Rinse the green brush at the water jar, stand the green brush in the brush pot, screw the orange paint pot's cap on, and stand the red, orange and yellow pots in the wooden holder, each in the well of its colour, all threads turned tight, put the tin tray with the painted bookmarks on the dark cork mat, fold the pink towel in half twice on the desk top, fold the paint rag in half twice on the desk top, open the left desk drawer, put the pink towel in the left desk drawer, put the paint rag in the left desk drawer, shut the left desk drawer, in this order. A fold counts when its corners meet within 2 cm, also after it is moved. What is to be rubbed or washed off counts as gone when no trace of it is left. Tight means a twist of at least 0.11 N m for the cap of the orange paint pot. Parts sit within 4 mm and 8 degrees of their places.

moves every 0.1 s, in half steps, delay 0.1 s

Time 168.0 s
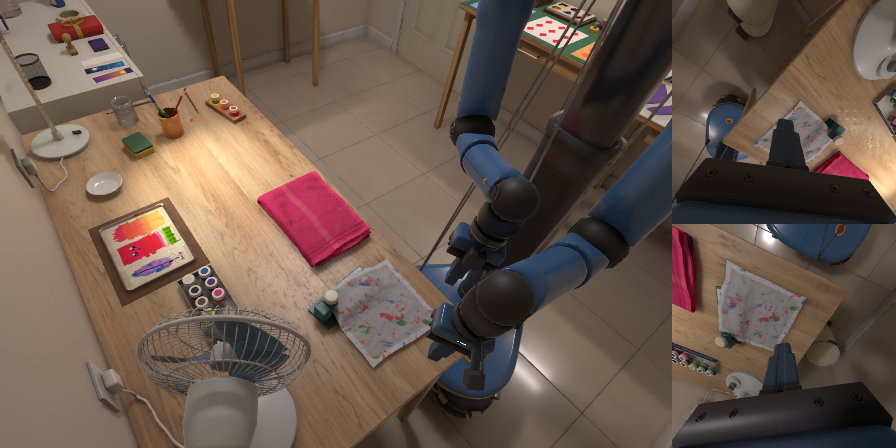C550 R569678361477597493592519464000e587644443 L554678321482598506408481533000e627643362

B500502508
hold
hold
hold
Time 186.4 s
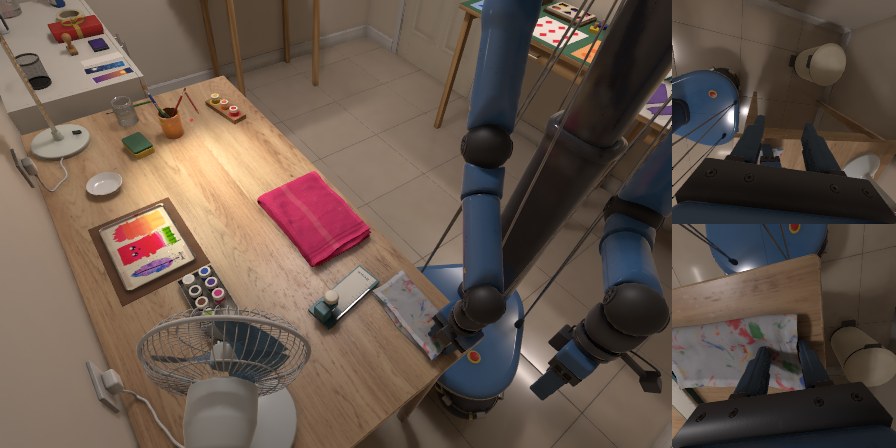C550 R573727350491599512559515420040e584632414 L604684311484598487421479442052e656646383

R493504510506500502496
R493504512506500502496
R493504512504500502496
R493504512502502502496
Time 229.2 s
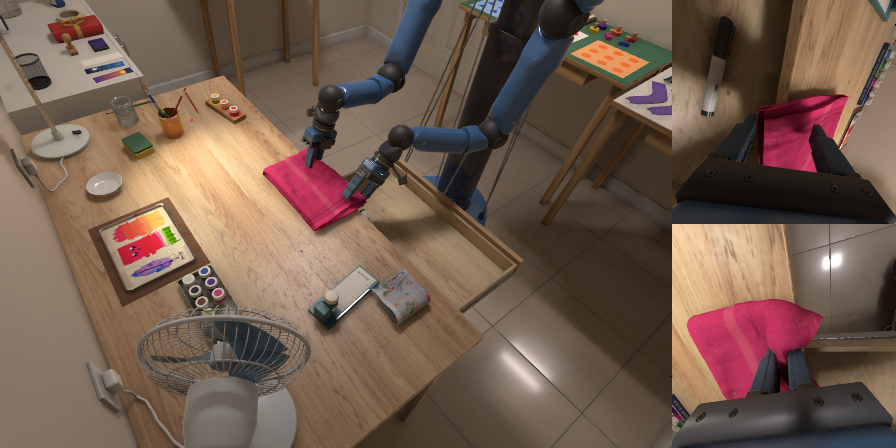C550 R492723498476596483577529557017e557683567 L524726463443571458443430458072e634693508

L500500500500500500496
L500498500500500500496
L500498500500500500496
L500500500500500500496
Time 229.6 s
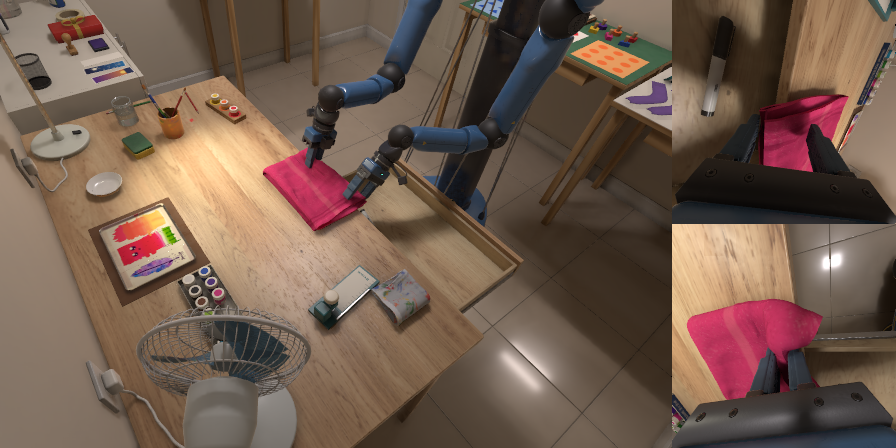C550 R492723498476596483577529557017e557683567 L524726463443571458443430458064e634693508

L500500500500500500496
L500500500500500500496
L500498500500500500496
L500498500500500500496
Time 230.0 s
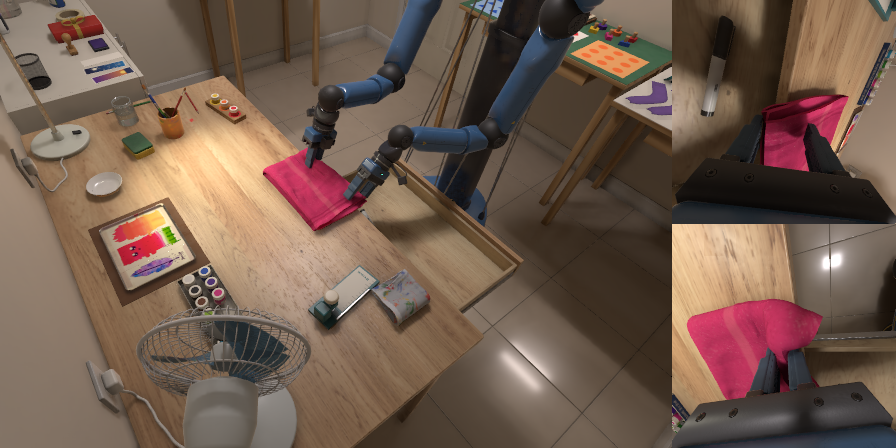C550 R492723498476596483577529557017e557683567 L524726463443571458443430458056e634693508

L500500502500500500496
L502498502500500500496
L502496500500500500496
L502496500500500500496
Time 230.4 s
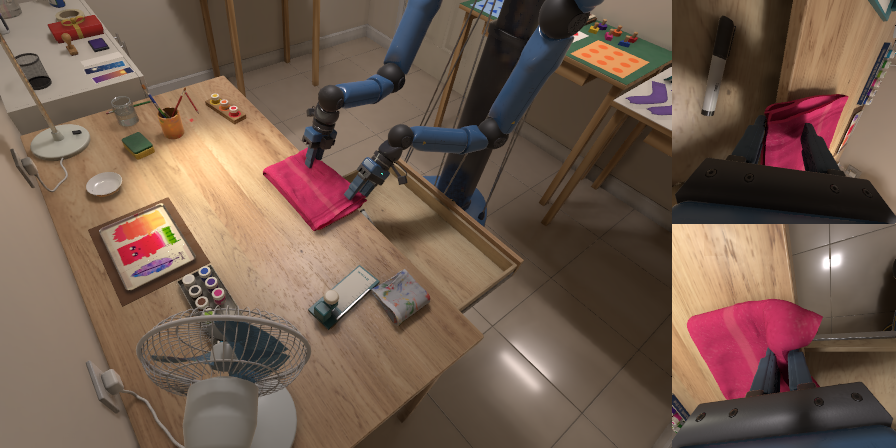C550 R492723498476596483577529557017e557683567 L524726463443571458443430458048e634693508

L500494500500500500496
L502496502500500500496
L502496502500500502496
L502496502500500500496
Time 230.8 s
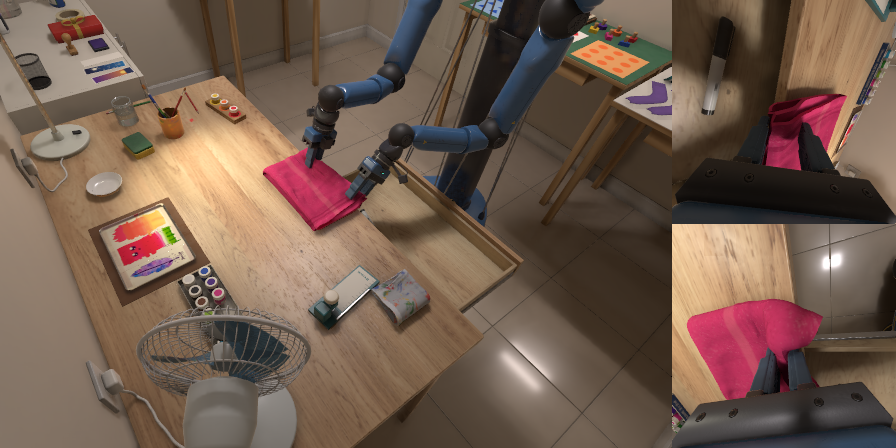C550 R492723498476596483577529557017e557683567 L524725464443571458443430458040e634693508

L502496502500500500496
L502498500500500500496
L502500500500500500496
L500500500500500500496
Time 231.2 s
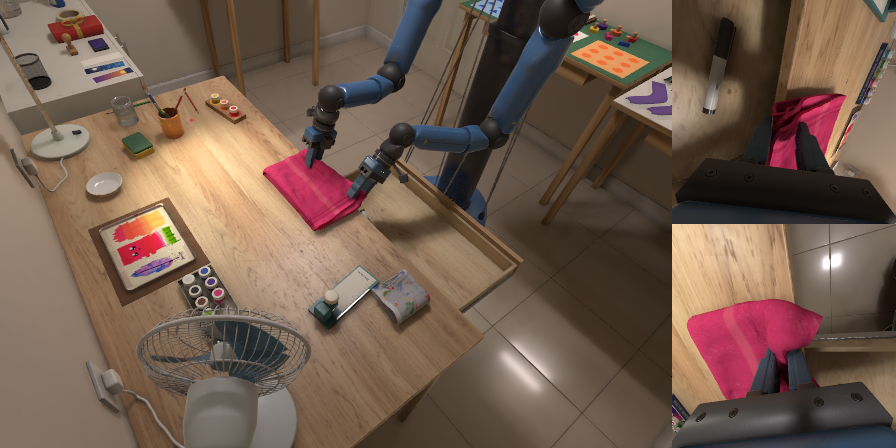C550 R492723498476596483577529557017e557683567 L525725464443571458443430458032e635693508

L500500500500500500496
L500498500500500500496
L500498500500500500496
L500500500500500500496
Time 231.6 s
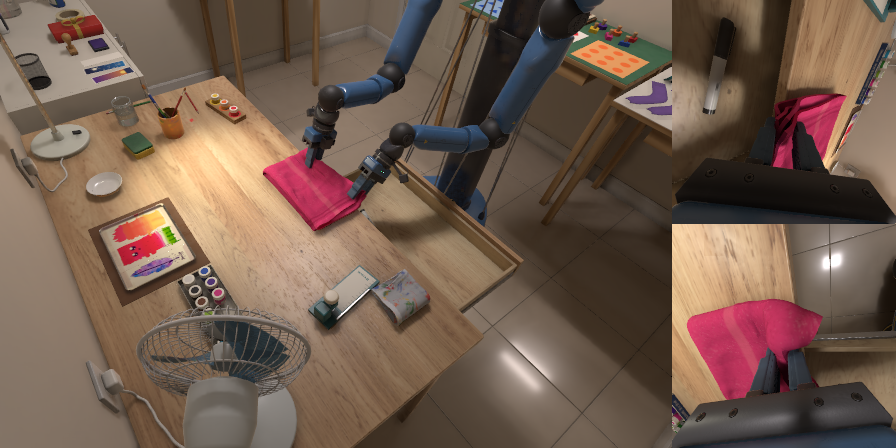C550 R492723498476596483577529557017e557683567 L525725464443571458443430458024e635693508

L500500500500500500496
L500500500500500500496
L500500500500500500496
L500500500500500500496
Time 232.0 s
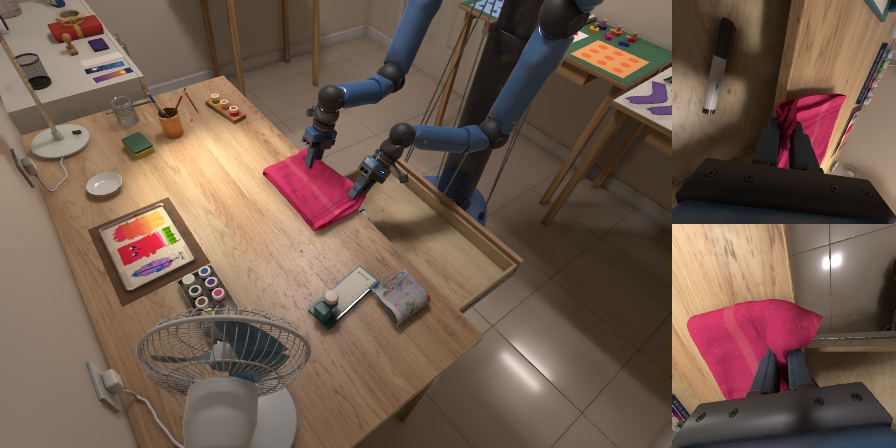C550 R492723498476596483577529557017e557683567 L525725464443571458443430458017e635693508

L502500500500500500496
L502500500500500500496
L500500500500500500496
hold
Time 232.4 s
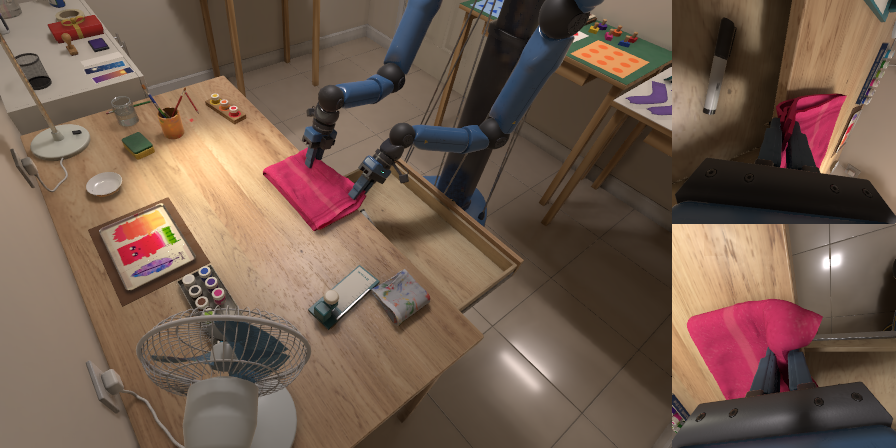C550 R492723498476596483577529557017e557683567 L525725464443571458443430458012e635693508

L500500500500500500497
L500500500500500500497
L500500500498500500497
hold
